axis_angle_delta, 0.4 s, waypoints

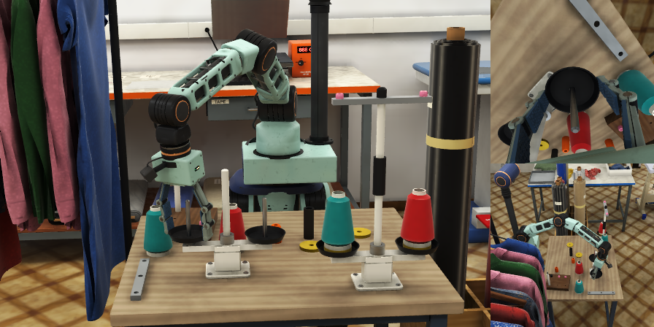R 582 -239 107, -13 8 -99, -50 -87 -1, 89. Base. Camera 2078 -131 656, -97 2 -26, 2 100 -2

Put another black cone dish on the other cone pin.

position: 0.0 0.0 -0.8; rotation: -0.49 -0.83 0.26 0.1; gripper: 8.7
base: 0.0 0.0 0.0
